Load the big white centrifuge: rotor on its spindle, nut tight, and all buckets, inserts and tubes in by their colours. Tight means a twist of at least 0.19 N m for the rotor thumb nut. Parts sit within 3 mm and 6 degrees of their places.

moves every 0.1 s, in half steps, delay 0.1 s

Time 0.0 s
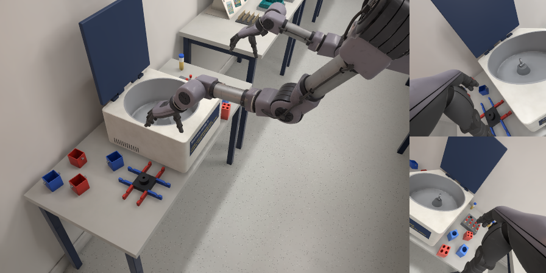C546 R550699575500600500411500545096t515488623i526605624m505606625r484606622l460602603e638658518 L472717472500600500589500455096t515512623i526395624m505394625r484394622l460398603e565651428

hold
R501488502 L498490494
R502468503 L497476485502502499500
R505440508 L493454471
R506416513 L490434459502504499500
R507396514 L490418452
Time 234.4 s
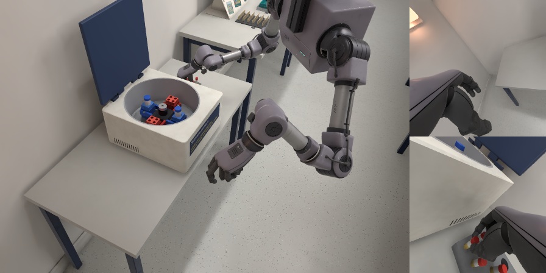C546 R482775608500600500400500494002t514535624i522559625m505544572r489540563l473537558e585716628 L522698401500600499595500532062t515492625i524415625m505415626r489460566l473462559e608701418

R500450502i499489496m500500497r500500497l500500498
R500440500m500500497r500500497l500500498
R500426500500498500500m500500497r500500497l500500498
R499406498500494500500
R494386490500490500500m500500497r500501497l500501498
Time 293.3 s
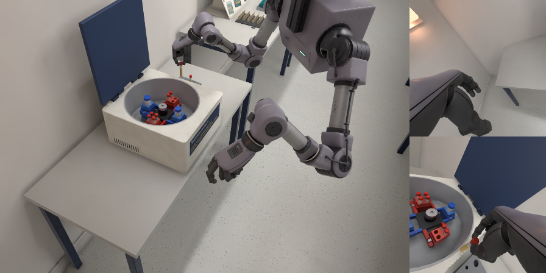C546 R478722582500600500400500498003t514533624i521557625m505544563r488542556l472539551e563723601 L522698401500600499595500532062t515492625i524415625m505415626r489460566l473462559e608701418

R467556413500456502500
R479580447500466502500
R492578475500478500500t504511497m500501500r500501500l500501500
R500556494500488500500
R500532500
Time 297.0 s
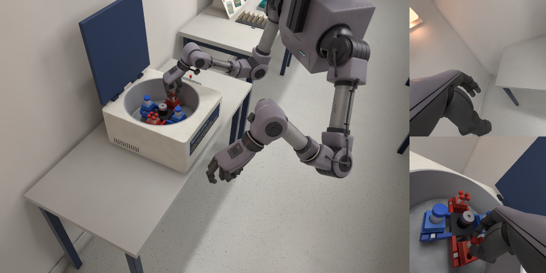C546 R470749561499600500409499460007t515531624i522560626m505545563r488543556l472540551e568726585 L522698401500600499595500532062t515492625i524415625m505415626r489460566l473462559e608701418

R514436568502458499500i501509500m500500506r500499505
R518462583500454500500m500500506r500499505l500499504
R524482591500450500500m500500505r500499506l500499504
R524494591500450498500m500499505l500499504
R523504586499450498500r500499504l500499503
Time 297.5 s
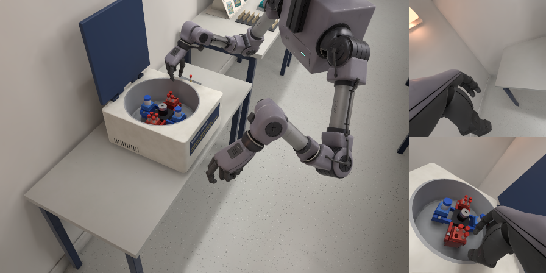C546 R475736582499600501434500425019t515523624i522570626m505545571r489541563l473539557e561707637 L522698401500600500595500532062t515492625i524415625m505415626r489460566l473462559e608701418

R521510588499448496500l500499502
R515516585502446492500
R511520579505444489500m500500501
R513526578501444490500
R518530583496444493500
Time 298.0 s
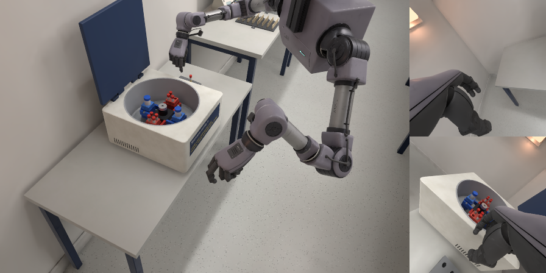C546 R479739602503600504474504404019t515523624i522570626m505544574r489540566l473537559e556685655 L522698401500600499595500532062t515492625i524415625m505415626r489460566l473462559e608701418

R523536588494446499500
R525544589495446503500
R528558592497446505500
R526568585498448508500
R519582571501452504500
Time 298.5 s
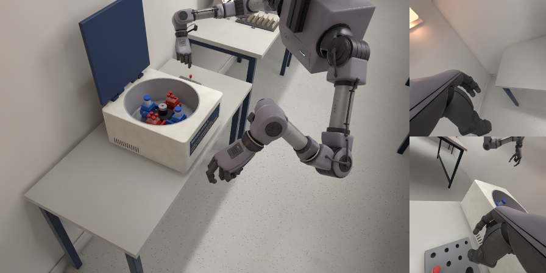C546 R486752628501600500530500405019t515523624i522570626m505544574r489540566l473537560e553687652 L522698401500600499595500532062t515492625i524415625m505415626r489460566l473462559e608701418

R513588553502456500500
R508576525502470499500
R502554507502486499500
R501530502
R500512500502498500500
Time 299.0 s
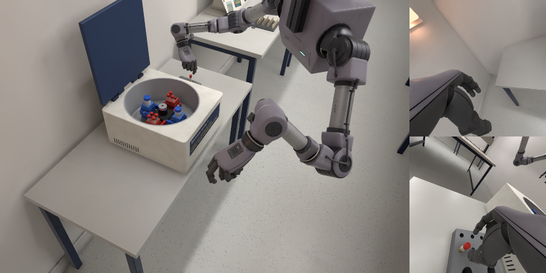C546 R489771638500600499555499416019t515523624i522570626m505544574r489540566l473537560e546698638 L522698401500600499595500532062t515492625i524415625m505415626r489460566l473462559e608701418

hold
R500500502502500500500
hold
R500500500
hold
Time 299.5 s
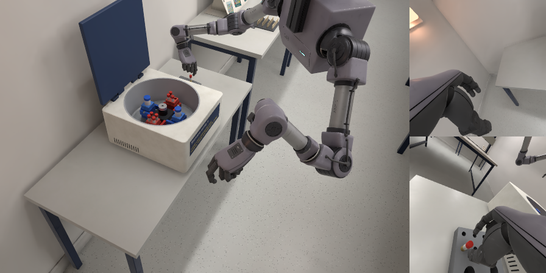C546 R489771638500600500555500417019t515523624i522570626m505544574r489540566l473537560e546698638 L522698401500600499595500532062t515492625i524415625m505415626r489460566l473462559e608701418

hold
R500508502t500502500i500498500
R498518501t500505500i499494500
R498524500t500505500
R500524498t500505500i499494500
R500520500t500504500i499494500
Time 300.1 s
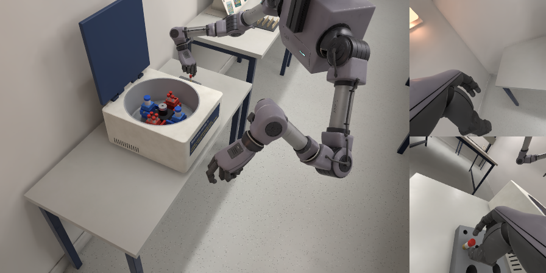C546 R489775638500600500555500417012t515527624i522564626m505544574r489540566l473537560e543700634 L522698401500600499595500532062t515492625i524415625m505415626r489460566l473462559e608701418

R500514500t500504500i499494500
Rt500504500i499494500
Rt500504500i499494500
Rt500501500i500497499
Rt501505498i500493497m500500499r500500499l500500499
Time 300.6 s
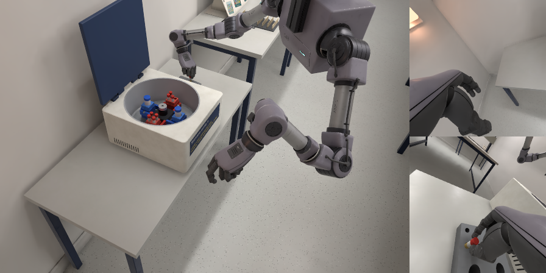C546 R489778638500600500555500417005t515531625i521558627m505544574r489540566l473537560e543701633 L522698401500600499595500532062t515492625i524415625m505415626r489460566l473462559e608701418

R500498500t501510497i499490496m500500497r500500497l500500497
R500482500t502513496i499489495
R500466502m500500497r500500497
R500456502i499488496m500500497r500500497l500500498
R500450500m500500497l500500498
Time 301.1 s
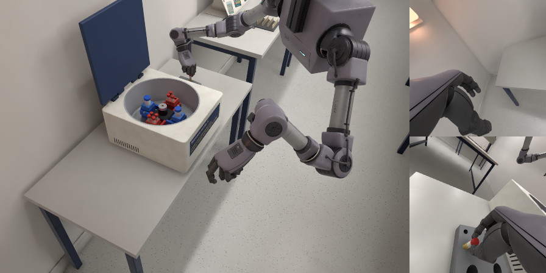C546 R489773638500600501555501417003t514532624i521557625m505544571r489540563l473537557e546699638 L522698401500600499595500532062t515492625i524415625m505415626r489460566l473462559e608701418

R500442494498504500500m500500497r500500497l500500498
R496432484498506500500i499488495m500500497r500501497l500500498
R492416465500508498500
R487404445500512498500m500500497r500501497l500501498
R483402428498514500500
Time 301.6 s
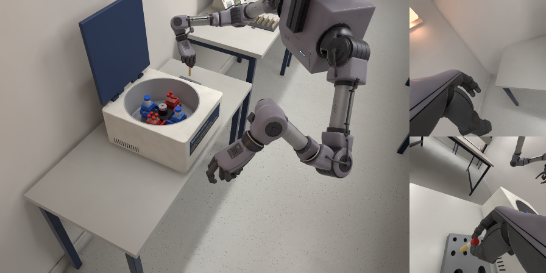C546 R488756634500600501552501415003t514532624i521556626m505544567r488541558l473537554e550691647 L522698401500600499595500532062t515492625i524415625m505415626r489460566l473462559e608701418

R480410416498516500500m500500497r500501498l500501498
R477418405498518500500
R476426399498518501500
R475434395498518501500m500501499r500501500l500501499
R475442390498518500500
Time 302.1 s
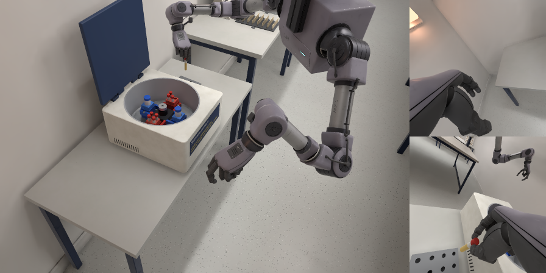C546 R482730608500600501537501407003t514532624i521556626m505544563r488542556l473539551e546688648 L522698401500600499595500532062t515492625i524415625m505415626r489460566l473462559e608701418

R473456388498518500500
R473468381498518500500
R472494383498516500500
R473522390500514500500
R481556415500512500500
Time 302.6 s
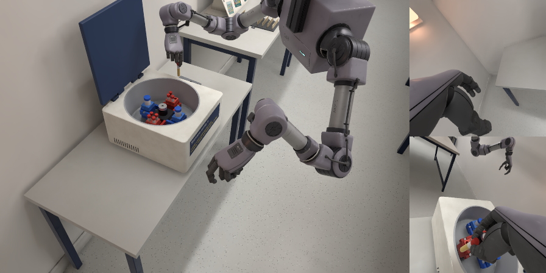C546 R475722579500600500523500403003t514532624i521556626m505545563r488543556l472540551e537702625 L522698401500600499595500532062t515492625i524415625m505415626r489460566l473462559e608701418

R490580444500510500500
R496576474501508502500
R500556494501504502500
R498530501t504512497l500501500
R500512502
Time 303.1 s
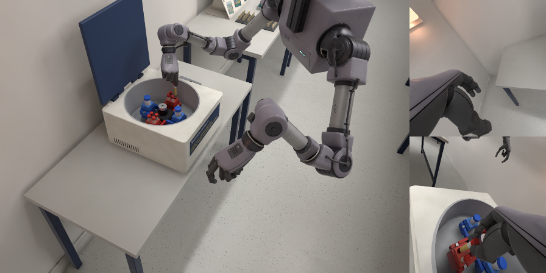C546 R472739565501600500515500401003t514532624i521556626m505545563r488543556l472540551e540713605 L522698401500600499595500532062t515492625i524415625m505415626r489460566l473462559e608701418

hold
hold
hold
hold
R500502498
R502504499498500501500
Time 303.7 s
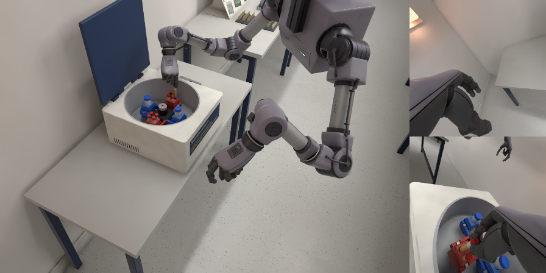C546 R472740565500600500515500401003t515532624i521556626m505545563r488543556l472540551e540713605 L522698401500600499595500532062t515492625i524415625m505415626r489460566l473462559e608701418

R502506499
R502506499500500502500
R500510498
R500516498
R502522500
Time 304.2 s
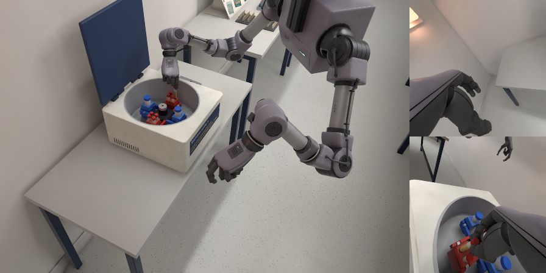C546 R472742565499600499515500401003t515532624i521556626m505545563r488543556l472540551e542714605 L522698401500600499595500532062t515492625i524415625m505415626r489460566l473462559e608701418

R502526500
R500528500
R500528498
R500526498
R500526498
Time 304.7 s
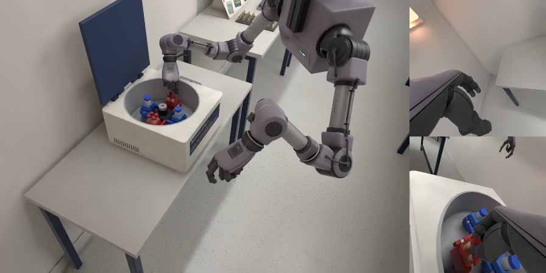C546 R473749565499600499515500401003t515532624i521556626m505545563r488543556l472540551e543716603 L522698401500600499595500532062t515492625i524415625m505415626r489460566l473462559e608701418

R500520500
R500516500
R500508500
hold
hold
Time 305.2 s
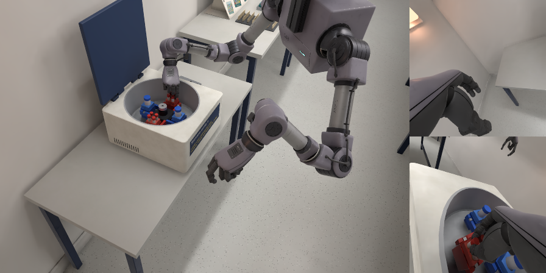C546 R473753564499600499515500401003t514532624i521556626m505545563r488543556l472540551e544716602 L522698401500600499595500532062t515492625i524415625m505415626r489460566l473462559e608701418

Rt502506499i500494498
Rt499500500i500499500
Rt500499500i500501500
R500498500
R500484500t501499500i500501500
R501466502i500501500
